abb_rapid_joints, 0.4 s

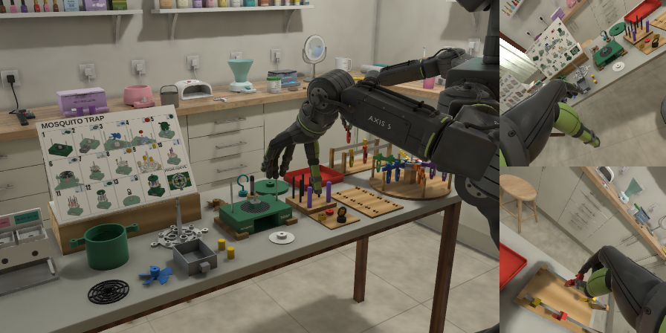R joints 98 59 -117 64 81 -41 36, 605 -513 171, 0 -1 -100, 93 -36 0, 1, tips 15 35 124, 16 58 126, 6 45 63, -10 42 57, -22 41 51. L joints 94 117 -77 122 107 -70 -15, 289 452 311, 0 0 -100, -94 35 0, 96, tips 15 12 123, 21 -106 124, 4 -106 125, -13 -107 122, -28 -104 102. Torso joints 440. Base. Camera -143 1211 646, 55 -76 -33, -81 -58 -2
T_ROB_R: MoveAbsJ [97.7,58.8,-117.0,64.2,80.8,-41.2,35.9], vmax, fine, tool0;
T_ROB_R: g_MoveTo 1.2;
T_ROB_R: Set_thumb [15.0,35.2,123.9];
T_ROB_R: Set_index [15.8,58.0,125.7];
T_ROB_R: Set_middle [6.4,44.8,63.1];
T_ROB_R: Set_ring [-9.8,41.9,56.7];
T_ROB_R: Set_little [-21.8,41.2,51.3];
T_ROB_L: MoveAbsJ [94.3,116.9,-76.6,121.9,107.1,-69.8,-14.8], vmax, fine, tool0;
T_ROB_L: g_MoveTo 96.0;
T_ROB_L: Set_thumb [15.1,12.0,123.1];
T_ROB_L: Set_index [21.1,-105.7,124.2];
T_ROB_L: Set_middle [4.0,-106.2,125.3];
T_ROB_L: Set_ring [-12.5,-106.9,121.5];
T_ROB_L: Set_little [-28.1,-104.4,102.2];
Set_torso [439.9];
Set_base [0.0,0.0,0.0];

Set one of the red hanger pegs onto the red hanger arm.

T_ROB_R: MoveAbsJ [96.1,71.1,-106.6,69.0,107.1,-45.3,-18.7], vmax, fine, tool0;
T_ROB_R: g_MoveTo 0.0;
T_ROB_R: Set_thumb [15.9,45.4,120.7];
T_ROB_R: Set_index [17.6,46.0,121.1];
T_ROB_R: Set_middle [6.4,44.8,62.9];
T_ROB_R: Set_ring [-9.9,42.1,56.6];
T_ROB_R: Set_little [-21.1,40.4,51.8];
T_ROB_L: MoveAbsJ [94.2,117.0,-77.1,121.9,106.8,-69.3,-15.0], vmax, fine, tool0;
Set_torso [442.6];
Set_base [0.0,-0.1,0.0];
